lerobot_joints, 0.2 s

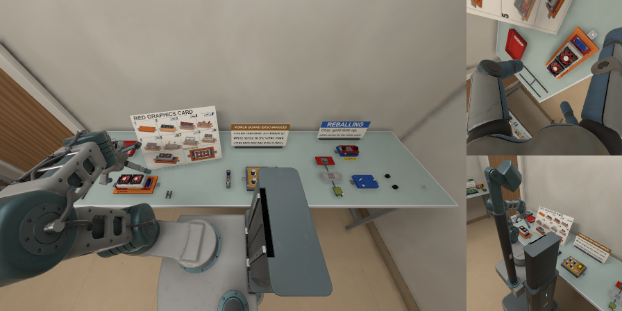R joints 6 68 -24 144 -22 29 -142, 422 -277 220, 45 -34 -83, 17 94 -30, 109, tips 0 -64 158, 124 0 138, 0 64 158, -124 0 138. Torso joints 581. Base. Head -90 52. Camera -60 88 746, 0 -62 -79, -100 0 0
{"j1.pos": 5.6, "j2.pos": 67.7, "j3.pos": -24.0, "j4.pos": 144.2, "j5.pos": -22.1, "j6.pos": 29.1, "j7.pos": -141.8, "grip.pos": 68, "thumb_x.pos": 0.0, "thumb_y.pos": -64.2, "thumb_z.pos": 157.5, "index_x.pos": 123.9, "index_y.pos": 0.0, "index_z.pos": 138.3, "middle_x.pos": 0.0, "middle_y.pos": 64.1, "middle_z.pos": 157.8, "ring_x.pos": -123.8, "ring_y.pos": 0.0, "ring_z.pos": 138.4, "t1.pos": 580.9, "forward.pos": 0.0, "left.pos": 0.0, "turn_left.pos": 0.0, "pan.pos": -90.0, "tilt.pos": 52.0}

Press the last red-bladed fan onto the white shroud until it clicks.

{"done": true}
